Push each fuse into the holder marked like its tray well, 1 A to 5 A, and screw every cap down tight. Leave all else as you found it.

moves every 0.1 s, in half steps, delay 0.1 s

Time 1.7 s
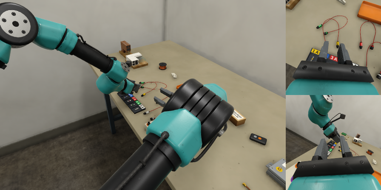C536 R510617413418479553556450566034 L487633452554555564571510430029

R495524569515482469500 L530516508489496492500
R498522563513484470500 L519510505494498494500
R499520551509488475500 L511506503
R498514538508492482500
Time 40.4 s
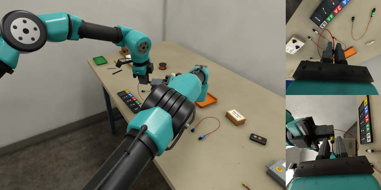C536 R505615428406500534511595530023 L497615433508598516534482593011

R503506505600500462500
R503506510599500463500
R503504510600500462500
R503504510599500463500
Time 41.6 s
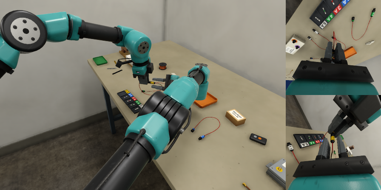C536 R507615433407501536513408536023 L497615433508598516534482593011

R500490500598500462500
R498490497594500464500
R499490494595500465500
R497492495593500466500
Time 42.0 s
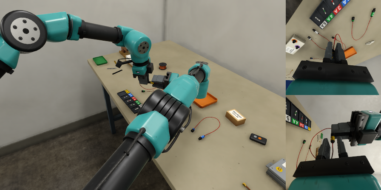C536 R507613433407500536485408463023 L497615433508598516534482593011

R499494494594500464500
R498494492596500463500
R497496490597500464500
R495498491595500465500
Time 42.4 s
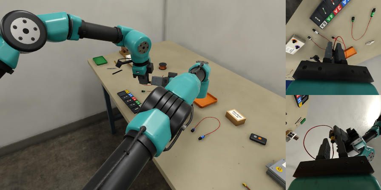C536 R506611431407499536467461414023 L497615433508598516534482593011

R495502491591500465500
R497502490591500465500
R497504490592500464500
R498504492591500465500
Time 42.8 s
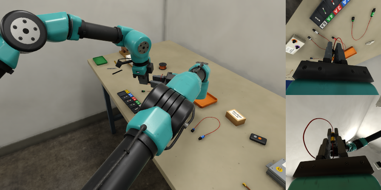C536 R505612429406499535467535412023 L497615433508598516534482593011

R497504495572500473500
R498504497549500482477
R499502498525500491500
hold
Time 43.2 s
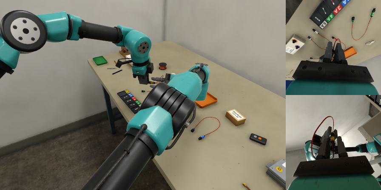C536 R505612428406499534480582447014 L497615433508598516534482593011

hold
R501500502494500501500
R502498503469500510500
R502496503439500522500
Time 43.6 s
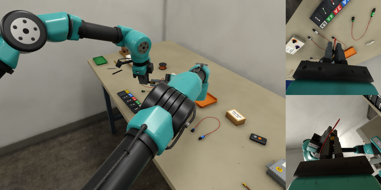C536 R505612428406499534479580444009 L497615433508598516533482593011

R503496505421502530500
R503496510409502535500
R503498510408500536500
R503498510408500536500
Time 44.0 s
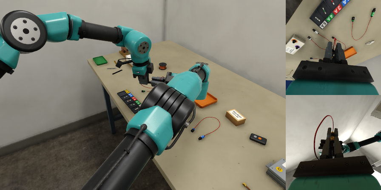C536 R505611429406499535467535413009 L497615433508598516534482592011

R505500509407500534500
R505502509407500534500 L500498500
R503504510406500536500
R502506508404500537500
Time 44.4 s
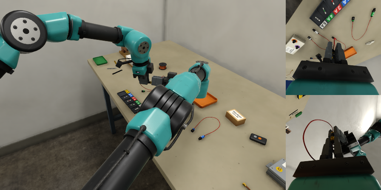C536 R506611431407500536467462414009 L497615433508598516534482593011

R504508507408500536500
R503510505405500535500
R502510503405500535500
R501510502403500536500
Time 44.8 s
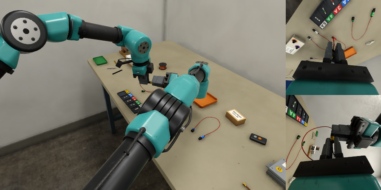C536 R507613433407500536489405472009 L497615433508598516534482593011

R500512500401500537500
R499512498401500537500
R500510496403500536500
R499508494401500537500
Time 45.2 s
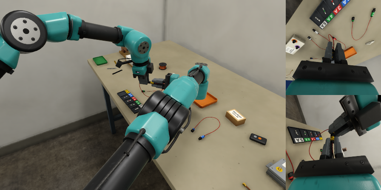C536 R506615433407501536513408536009 L497615433508598516534482593011

R498506492400502538500
R498506492400502538500
R497504490401500537500
R497502490402500538500
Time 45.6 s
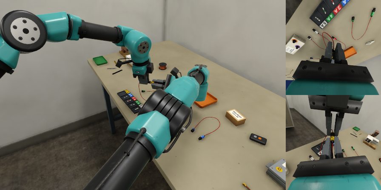C536 R506617431407502535532464588009 L497615433508598516534482592011

R497498490400500538500
R497498490400500538500
R498496492401500537500
R498494492401500537500
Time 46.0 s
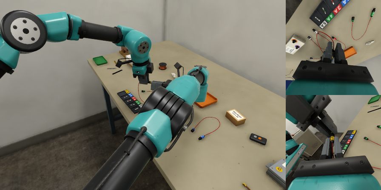C536 R505617429406501534532543585009 L497615433508598516534482593011

R499492494401502537500
R498490497401502537500
R499490498406500536500
R500492500427500529500
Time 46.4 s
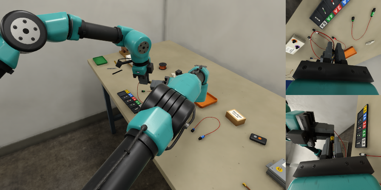C536 R504615428406501534512595530009 L497615433508598516534482592011

R500496500451502518500
R500498500475502509500
hold
hold
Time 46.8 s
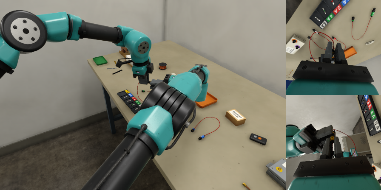C536 R504614427406500534496599490009 L497615433508598516534482592011

R500500500500500500500
hold
hold
R501500502500500500514
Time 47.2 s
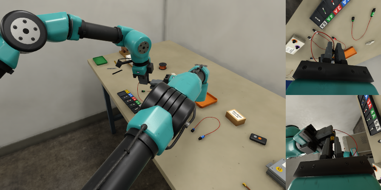C536 R504614427406500534496599490009 L497615433508598516534482592011

hold
R500500500
hold
R500500500505500497500
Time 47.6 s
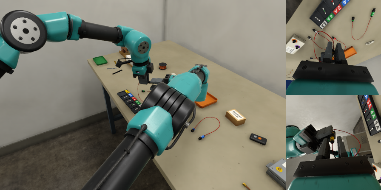C536 R504614428406500534496599490023 L497615433508598516534482593011

R500504500530500488500
R500506500561500478500
R501510502582500470500
R502510503593500466500
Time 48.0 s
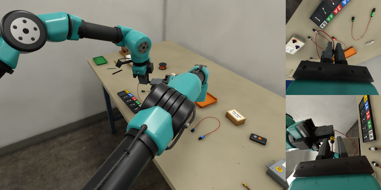C536 R504615428406500534508597522023 L497615433508598516534482593011

R503508505599500463500
R504506507598500462500
R502506508599500463500
R503506510599500463500
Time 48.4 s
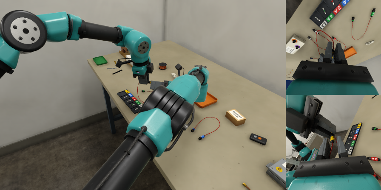C536 R505617429406501534531542585023 L497615433508598516534482593011

R503504510599500463500
R503500510599500463500
R503498510600500462500
R503496510599500463500
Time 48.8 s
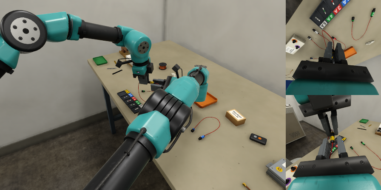C536 R506617431406502535532464587023 L497615433508598516534482593011

R502494508599500463500
R502492508600500462500
R503490505599500463500
R502490503599500463500
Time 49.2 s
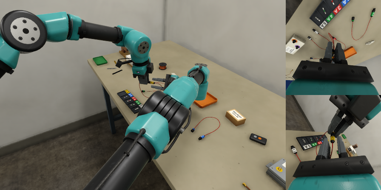C536 R506615433407501536513408536023 L497615433508598516534482593011

R501488502599500463500
R500488500598500462500
R498490497596500463500
R498490497595500465500
